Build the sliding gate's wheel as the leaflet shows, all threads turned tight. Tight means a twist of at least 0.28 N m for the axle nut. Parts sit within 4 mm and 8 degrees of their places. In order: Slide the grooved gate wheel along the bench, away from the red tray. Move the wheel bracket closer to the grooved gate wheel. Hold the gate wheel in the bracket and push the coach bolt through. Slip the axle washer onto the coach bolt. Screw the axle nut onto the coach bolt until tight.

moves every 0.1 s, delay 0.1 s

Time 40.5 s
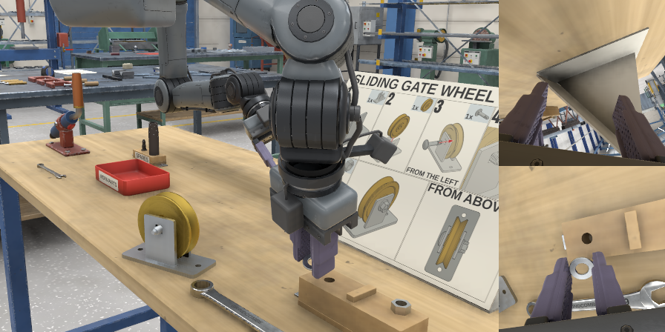C515 R520575408511589545557531424025e462474421 L526572520547559434587456522070e451553631

R454503518527505494500
R455504518525506494500
R456504518523506494500
R461503516519506495500
R468503513516505496500
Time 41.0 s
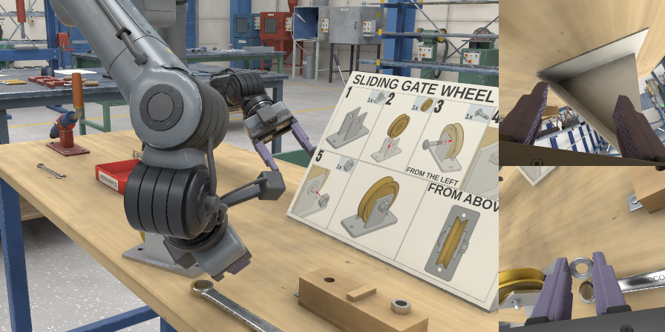C515 R495577417526557578554558439025e445481418 L526572520547559434587456522070e451553631

R475502510513504497500
R480502509510503497500
R483502508508503498500
R484502508507503498500
R484502509508503498500e485509503
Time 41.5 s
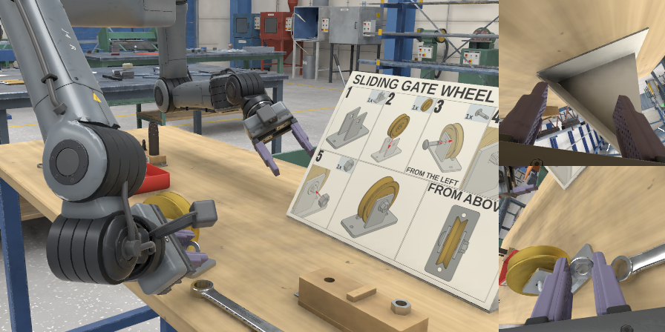C515 R483578423534538586554567449025e433486418 L526572520547559434587456522070e451553631

R483502510509504497500e486513504
R481502511510505497500e488516505
R478502515512506496500
R475501522516507494500
R476501522516508493500
